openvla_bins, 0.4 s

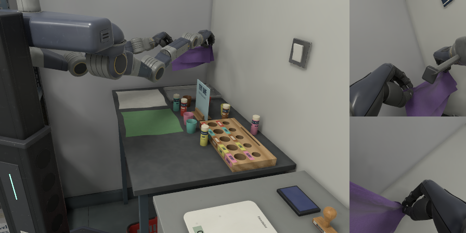R 178 -397 1541, 47 36 80, 20 -93 30, 1, tips 13 40 125, 21 52 126, 4 59 124, -13 49 122, -28 51 109. L -18 -381 1502, 64 32 69, -19 95 -26, 0, tips 16 -41 122, 21 -55 125, 4 -54 124, -12 -51 122, -28 -52 109. Base. Camera 1451, 3 -90 -44

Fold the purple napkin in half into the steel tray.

127 159 144 128 128 128 0 128 128 128 128 128 128 128 128 128 128 128 128 128 128 128 127 160 144 128 128 128 1 128 128 128 128 128 128 128 128 128 128 128 128 128 128 128 128 128 128
